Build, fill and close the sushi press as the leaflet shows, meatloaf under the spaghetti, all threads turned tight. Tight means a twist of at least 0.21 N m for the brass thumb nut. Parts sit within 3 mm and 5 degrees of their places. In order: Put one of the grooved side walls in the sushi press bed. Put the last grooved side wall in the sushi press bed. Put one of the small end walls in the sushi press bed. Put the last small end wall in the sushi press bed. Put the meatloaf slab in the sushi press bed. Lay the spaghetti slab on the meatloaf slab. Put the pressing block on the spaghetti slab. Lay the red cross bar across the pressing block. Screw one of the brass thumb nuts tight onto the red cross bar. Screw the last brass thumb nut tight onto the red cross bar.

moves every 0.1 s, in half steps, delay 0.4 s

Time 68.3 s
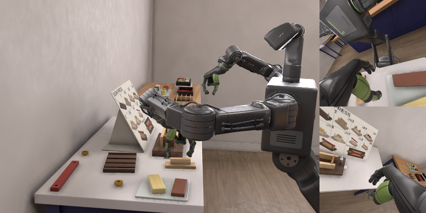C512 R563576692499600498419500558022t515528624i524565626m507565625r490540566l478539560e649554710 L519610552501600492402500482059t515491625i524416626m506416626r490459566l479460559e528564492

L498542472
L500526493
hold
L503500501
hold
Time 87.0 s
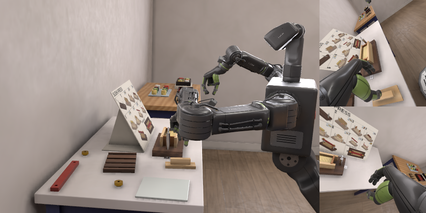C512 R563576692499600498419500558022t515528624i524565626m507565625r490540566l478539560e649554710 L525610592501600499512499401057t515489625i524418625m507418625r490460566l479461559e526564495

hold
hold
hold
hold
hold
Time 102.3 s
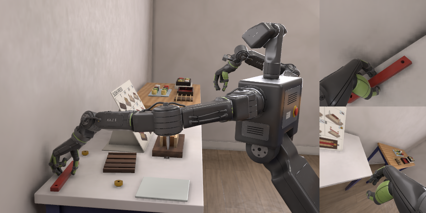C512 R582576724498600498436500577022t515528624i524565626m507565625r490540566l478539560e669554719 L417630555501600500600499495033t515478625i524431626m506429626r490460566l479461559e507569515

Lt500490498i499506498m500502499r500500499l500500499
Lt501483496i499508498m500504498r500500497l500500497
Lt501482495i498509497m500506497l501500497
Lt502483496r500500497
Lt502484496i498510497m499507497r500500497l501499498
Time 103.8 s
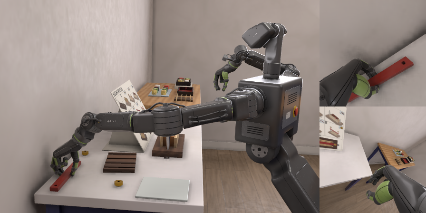C512 R582576724498600498436500577022t515528624i524565626m507565625r490540566l478539560e669554719 L417630555501600500600499495023t514474624i524437626m506436625r490460559l479460553e507569515

L617460561
L616462563499502498500r500498499
L614462560
L613462563501502497500
Re500502500 L610462565502502499500e491488511
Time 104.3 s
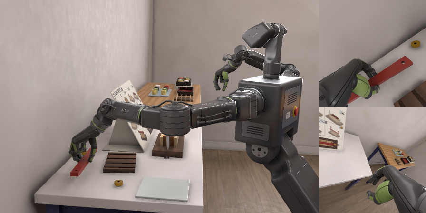C512 R582576724498600498436500577022t515528624i524565626m507565625r490540566l478539560e670554719 L435618564501600501600499494023t515474624i524437626m506436625r490459557l478459551e513566507

L607462572e475486527
L605460579499502498500e460482547
L598462586
L592462592501504497500
L582462599
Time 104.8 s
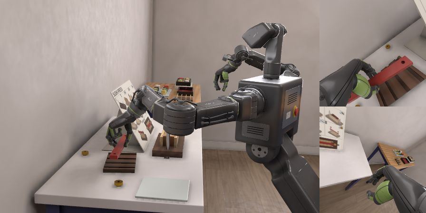C512 R582576724498600498436500577022t515528624i524565626m507565625r490540566l478539560e669554719 L466608581500600501600500493023t515474624i524437626m506436625r490457556l478459551e515564505

L576462603e445464632
L569462611499502498500e461436641
L562462615e483406638
L554462614500502500500e508394628
L551464610502502499500e519420623
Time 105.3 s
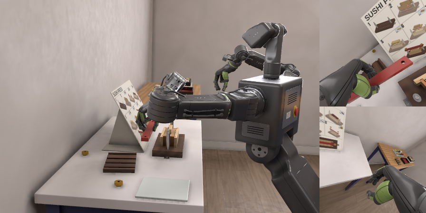C512 R582576724498600498436500577022t515528624i524565626m507565625r490540566l478539560e669554719 L492598604500600501600500491023t515474624i524437626m506436625r490457556l478459551e501558525

L546482599e519458613
L538508581e515492596
L521532544e505512557
L506542513
L501528497
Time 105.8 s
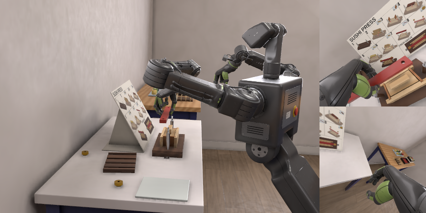C512 R582576724498600498436500577022t515528624i524565626m507565625r490540566l478539560e669554719 L509588634501600500599499489023t515474624i524437626m506436625r490457556l478459551e499537562

hold
hold
hold
hold
hold
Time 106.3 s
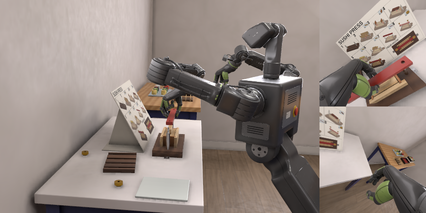C512 R582576724498600498436501577022t515528624i524565626m507565625r490540566l478539560e669554719 L514595646501600500599499489023t515474624i524437626m506436625r490457556l478459551e501538576

L499498496
L497500495
hold
hold
hold
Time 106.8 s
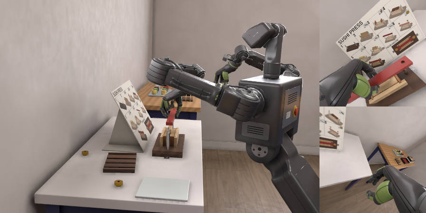C512 R582576724498600498436501577022t515528624i524565626m507565625r490540566l478539560e669554719 L514595646501600501599499489023t515474624i524437626m506436625r490457556l478459551e501538576

L501500497498500501500
L498504497
L498506497498498504500
L495508496498496504500
L498506497
L501504497
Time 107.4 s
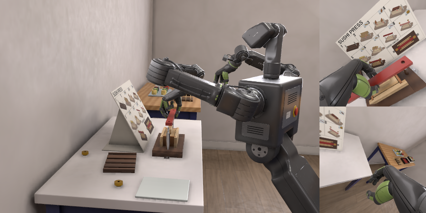C512 R582576724498600498436500577022t515528624i524565626m507565625r490540566l478539560e669554719 L514596646501600500599499489023t515474624i524437626m506436625r490457556l478459551e500538576

L501504497
L501506497
L501508497
L501508497
L501508497
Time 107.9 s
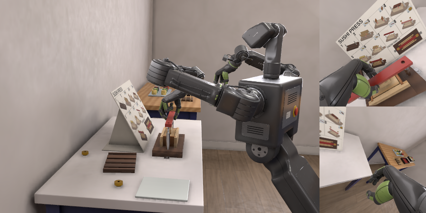C512 R582576724498600498436501577022t515528624i524565626m507565625r490540566l478539560e669554719 L513598645499600499600501491023t515474624i524437626m506436625r490457556l478459551e500539577

L501508497
L501508497
L501508497
L501508497
L501506497
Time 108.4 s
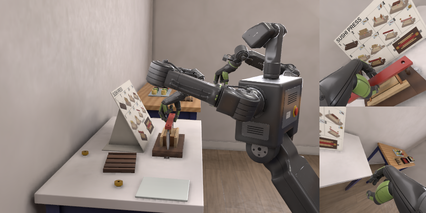C512 R582576724498600498436500577022t515528624i524565626m507565625r490540566l478539560e669554719 L513601645499600499600501491023t515474624i524437626m506436625r490457556l478459551e500541577

L501506497
L501508497
L501508497
L501508497
L501506497
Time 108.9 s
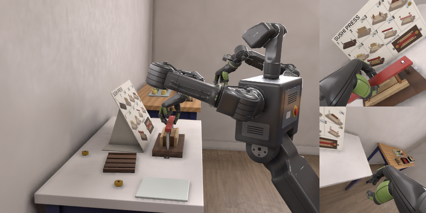C512 R582576724498600498436500577022t515528624i524565626m507565625r490540566l478539560e669554719 L513603645499600499600501491023t515474624i524437626m506436625r490457556l478459551e500542578

hold
hold
L501498497t501490498i499506499m500504499
L501496497t500498500i500501500m500501500
Lt500502500i500498500m500498500
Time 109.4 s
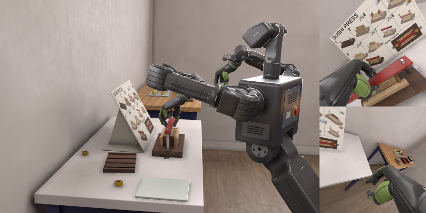C512 R582576724498600498436500577022t515528624i524565626m507565625r490540566l478539560e669554719 L513606645499600499600501491023t515474624i524437626m506436625r490457556l478459551e499544578

L501492497t500504500i500496500m500496500
L499472496t500507499i500489499m500491499r500501501l500501501
L496452491t500511499i500486499m500488499r500501502e507472488
L475446464500504500500t500506500i499490499m500490500r500502506l501502505e499472450
L452456433500510500500r500501504l501501504e490486405
L432486411500518500500e487510368
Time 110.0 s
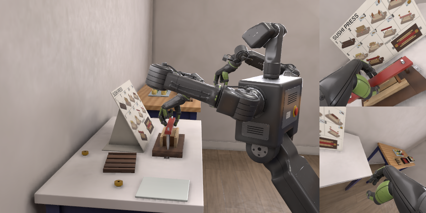C512 R582576724498600498436501577022t515528624i524565626m507565625r490540566l478539560e669554719 L513604645499600499600501491030t515478625i524433626m506433626r490457556l478459551e500543578

L421512399500528500500r500502503l500500502e495532344
L423526398500532500500r500502503e510546341
L426528396500532500500r500501503l500500502e528552343
L431526392500532500500l500500502e547554346
L436526389500534500500r500499501
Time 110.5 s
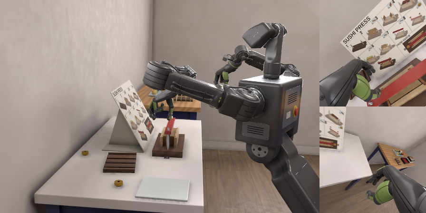C512 R582576724498600498436500577022t515528624i524565626m507565625r490540566l478539560e669554719 L500596631499600499598501480049t515485624i523421625m506421625r490459561l479460555e498540558

L443526384500534500500r500499501l500500502
L449528380500532500500r500499501l501500501
L460528377500532500500
L468528376500534500500
L477526375500534500500
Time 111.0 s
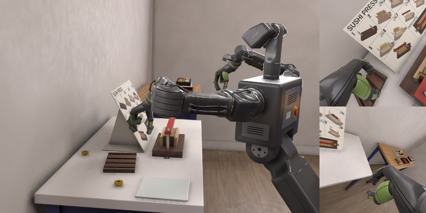C512 R582576724498600498436500577022t515528624i524565626m507565625r490540566l478539560e669554719 L481604603500600499587500451049t515485624i523421625m506421625r490460565l478461558e506554517

L482526372498534501500
L487526371498532501500e568532465
L490528376497530499500e552528477
L491526388500524500500e542520483
L492526404498516501500e529514490
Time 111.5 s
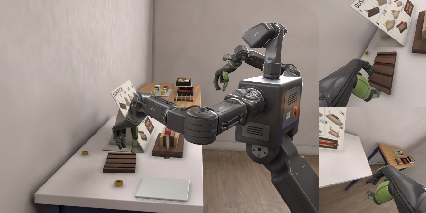C512 R582576724498600498436500577022t515528624i524565626m507565625r490540566l478539560e669554719 L470612569501600500568500427049t515485624i523421625m506421625r490460566l479461559e530566492

L495534443e512508497
L497540478497502499500
L499524496
L500508500
L501500502
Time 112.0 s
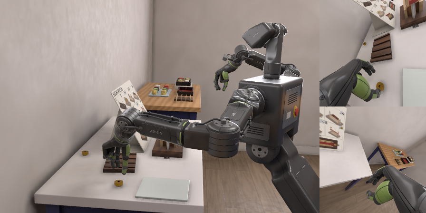C512 R582575724498600498436500577022t515528624i524565626m507565625r490540566l478539560e669554719 L467619539500600500552500414049t515485624i523421625m506421625r490460566l479461559e544573485

hold
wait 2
L501498504
L502498506
hold
hold
